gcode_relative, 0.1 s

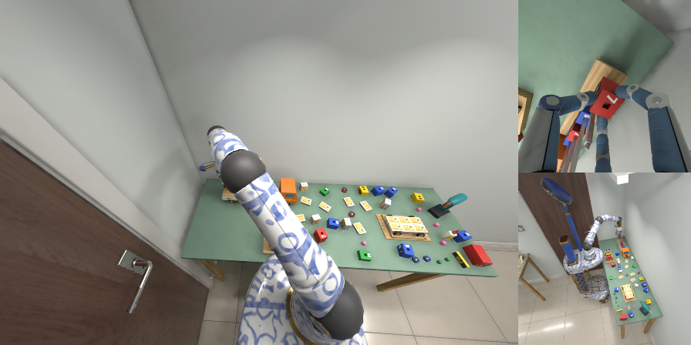R 530 340 159, 0 0 -100, 100 0 0, 37, tips 0 -21 143, 27 11 145, -28 11 145. Base. Camera 18 156 799, 66 4 -75, 6 -100 0

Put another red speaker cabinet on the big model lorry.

G91 G1 X-0.1 Y0.0 Z-11.2 A0.0 B0.0 C0.0 S22.9
M100 (index) 8.0 2.0 2.0
M100 (middle) -8.0 2.0 2.0
